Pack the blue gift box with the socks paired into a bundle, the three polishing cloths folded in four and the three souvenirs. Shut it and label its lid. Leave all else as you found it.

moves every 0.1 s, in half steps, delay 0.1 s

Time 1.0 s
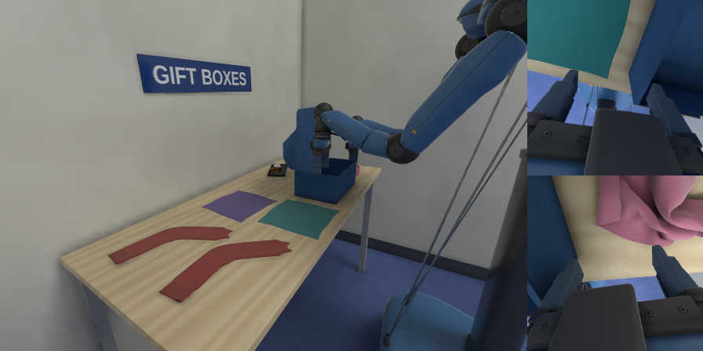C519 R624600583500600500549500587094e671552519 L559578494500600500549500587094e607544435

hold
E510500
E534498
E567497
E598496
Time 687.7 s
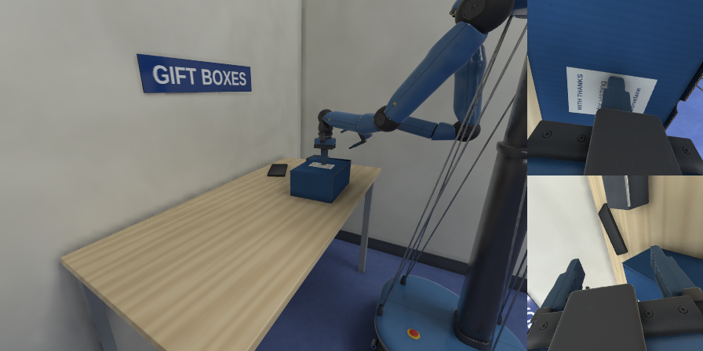C519 R615566594433553551542585468090e715545513 L575588550500600500585500447000e616526481

L484488509
L471492518
L463496523
L464500522
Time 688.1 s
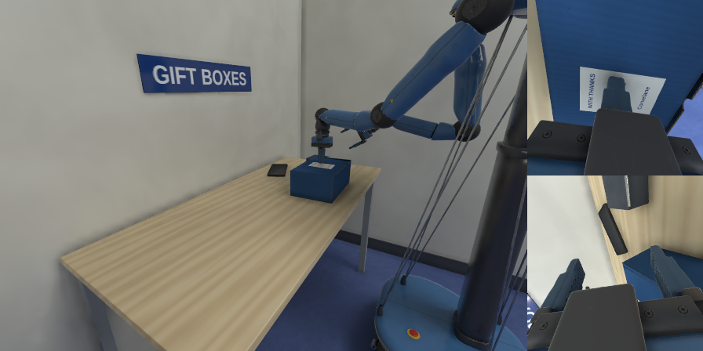C519 R615566594432553552542585468090e715545513 L571586552500600500585500447000e614523484

L478504513
L493508505
L500506500
L502502499
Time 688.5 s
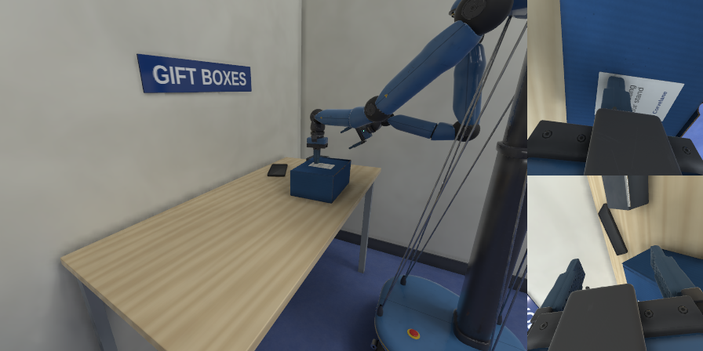C519 R615566594433553551542585468090e715545513 L567588555500600500585500447000e610518488

hold
hold
hold
L500496500
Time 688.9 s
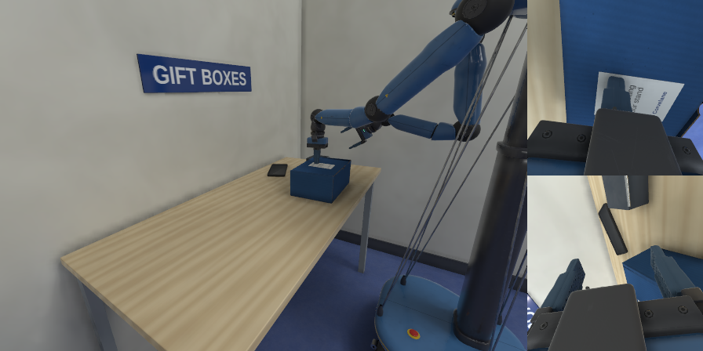C519 R615566594433553551542585468090e715545513 L567588555500600500585500447000e610518488

L498490497
L490490482
L480494465
L475498457
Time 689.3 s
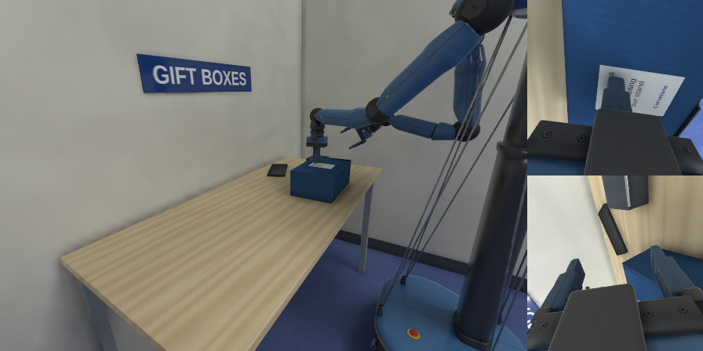C519 R615566594433553551542585468090e715545513 L566586553500600500585500447000e610519486

L475502461
L486508476
L495510493
hold
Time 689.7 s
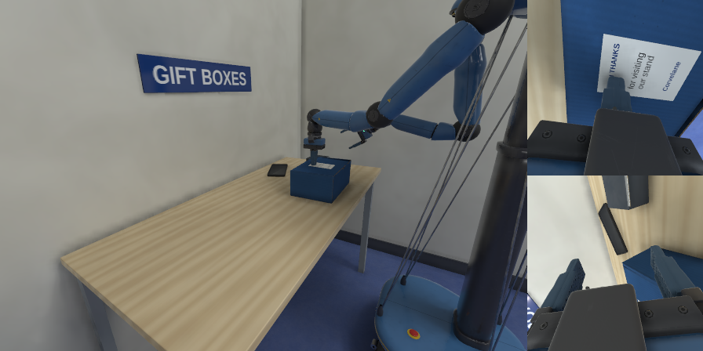C519 R615566594433553552542585468090e715545513 L561587545500600500585500447000e609523481

L501502502
hold
hold
L500496500
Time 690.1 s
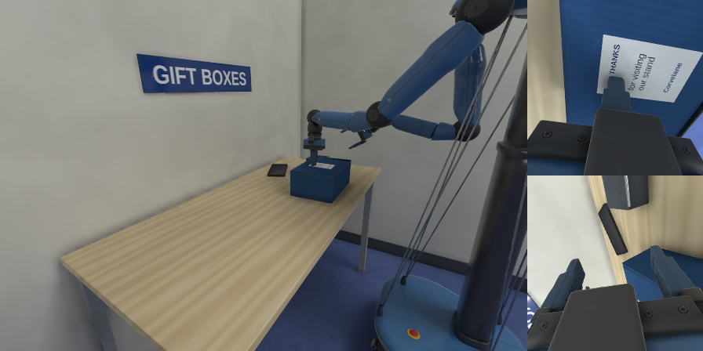C519 R615566594432553551542585468090e715545513 L561588546500600500585500447000e609523481

L503490498
L516490491
L531496481
L537500477
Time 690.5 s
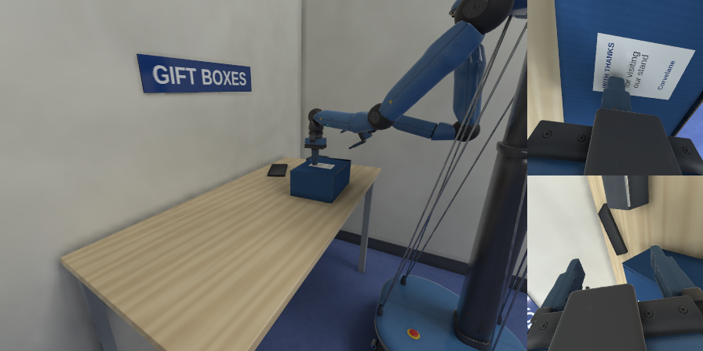C519 R615566594433553551542585468090e715545513 L564586544500600500585500447000e610524480

L536504478
L522508487
L507510495
L500508500
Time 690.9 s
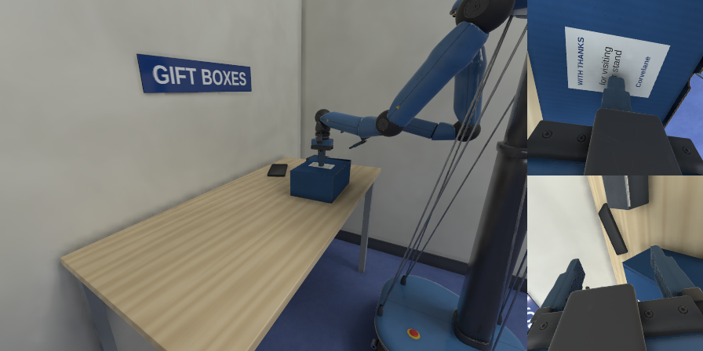C519 R615566594432553551542585468090e715545513 L570587540500600500585500447000e615530475

hold
L500502500
hold
L500496500
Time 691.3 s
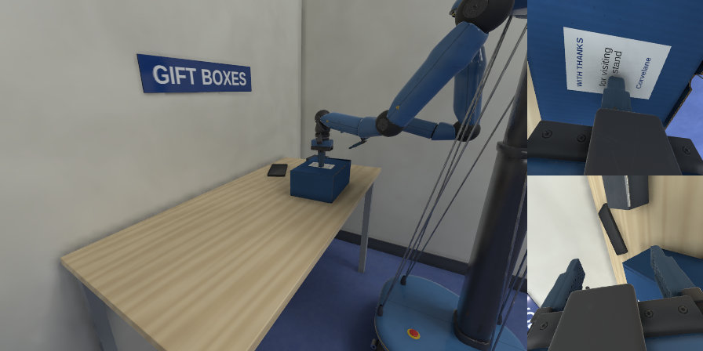C519 R615566594432553551542585468090e715545513 L570588540500600500585500447000e615530475

L502490499
L515490490
L531494481
L537500477
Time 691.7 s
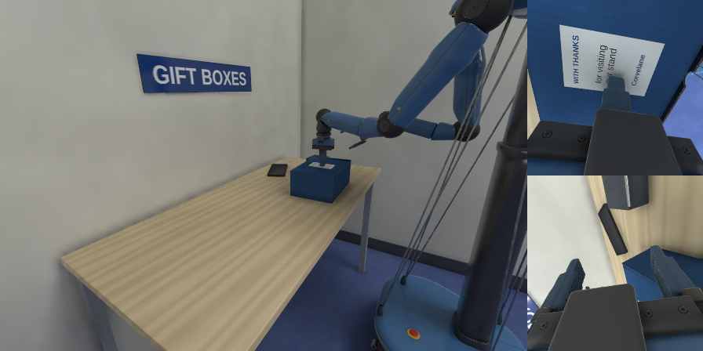C519 R615566594433553551542585468090e715545513 L572587539500600500585500447000e616531474

L536504478
L521508488
L505510497
L500508500
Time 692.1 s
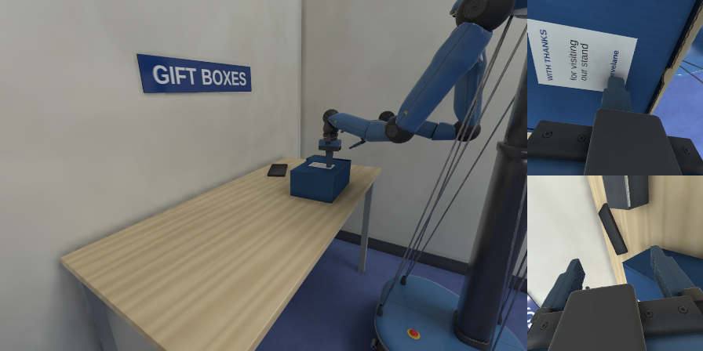C519 R615566594432553552542585468090e715545513 L578588535500600500585500447000e621535469

L500504500
hold
L500502500
hold
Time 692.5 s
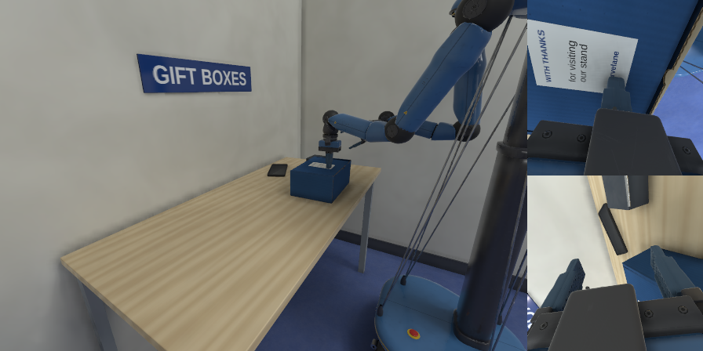C519 R615566594433553551542585468090e715545513 L578588535500600500585500447000e621535468

hold
L500490500
L499480498
L498472497
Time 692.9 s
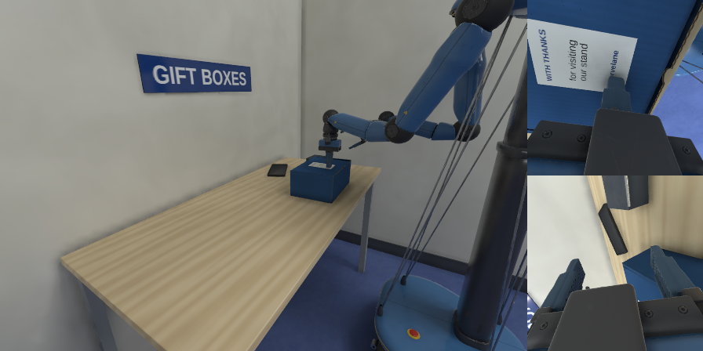C519 R615566594433553551542585468090e715545513 L578587535500600500585500447000e621535468

L497470495500500500513
L494472487502500503500
L488472476503500505527
L484474463503500508500
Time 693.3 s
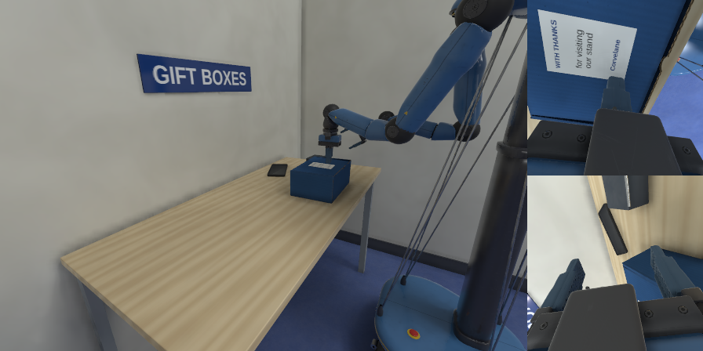C519 R615566594433553551542585468090e715545513 L577581534499600501585502447000e621536468

L479476452504500509540
L476480444503500508500
L473484441503500508521
L474490438504498509500
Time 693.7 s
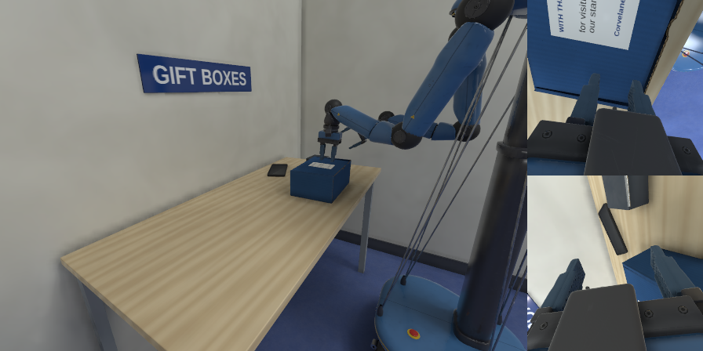C519 R615566594432553551542585468090e715545513 L571576522492600504584509447047e623539460

L474494435504494509509
L471496427504492509500
L471496420504492509508
L471496416504492509500
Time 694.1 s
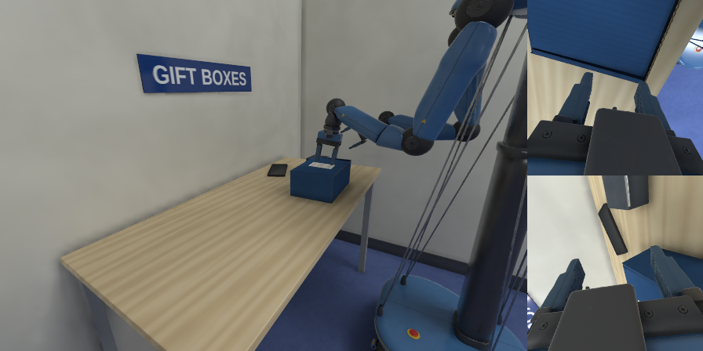C519 R615566594432553551542585468090e715545513 L566574509486599507586516451058e627542451

L470496414502492510509
L470498414502492510500
L471498416504492509509
L474498423504492509500
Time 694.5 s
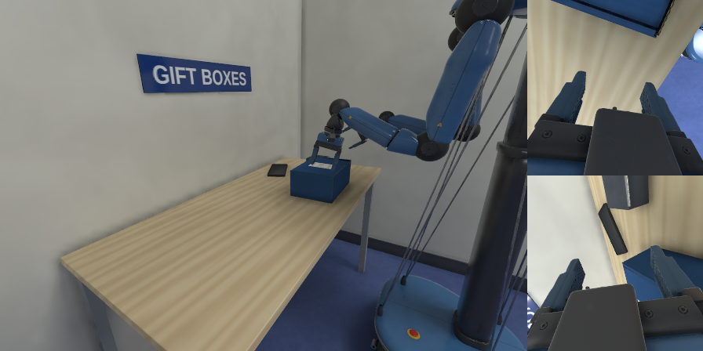C519 R615566594432553551542585468090e715545513 L558574488477597510587525457082e633545441

L476498431502492510508
L479498442502492510500
L482498454504494509500
L490498475502496506500
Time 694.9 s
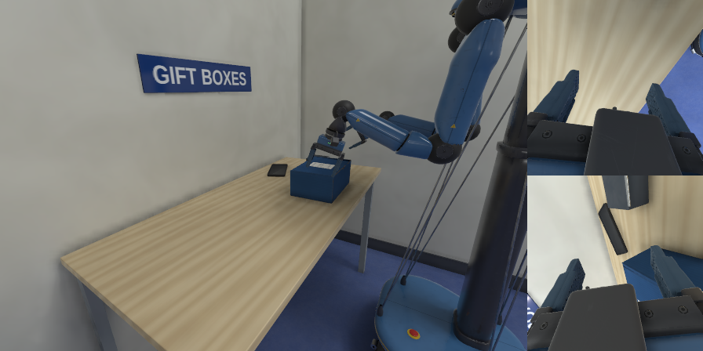C519 R615566594432553551542585468090e715545513 L553573474470595511587532463092e638546436

hold
hold
hold
hold
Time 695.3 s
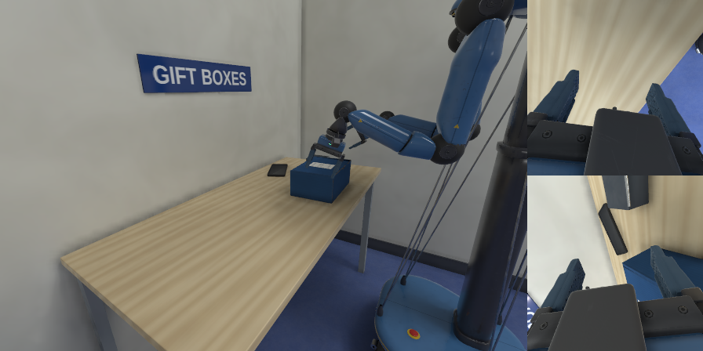C519 R615566594433553551542585468090e715545513 L552573472468594511587534464092e639546435

hold
hold
hold
hold
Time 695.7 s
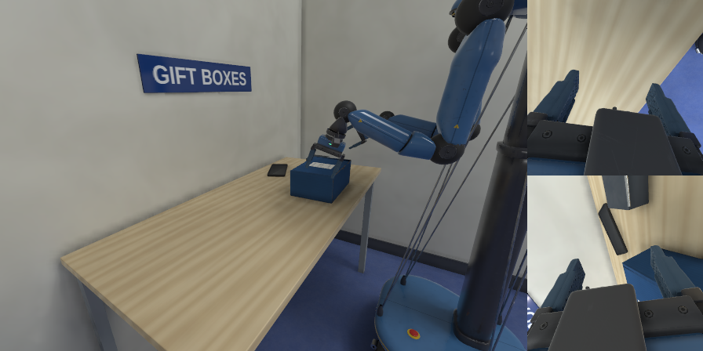C519 R615566594433553551542585468090e715545513 L552573472468594511587534464092e639546435

hold
hold
hold
hold
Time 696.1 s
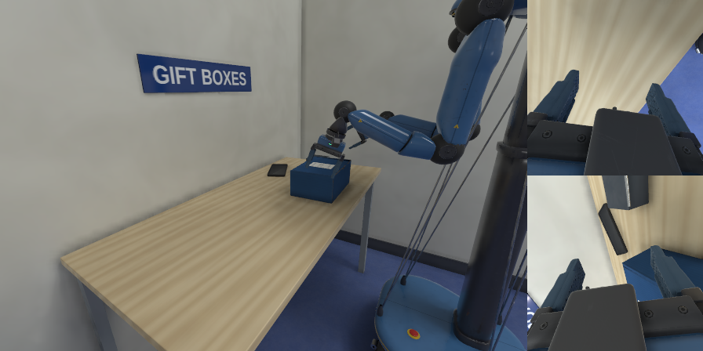C519 R615566594433553551542585468090e715545513 L552573472468594511587534464092e639546435

done
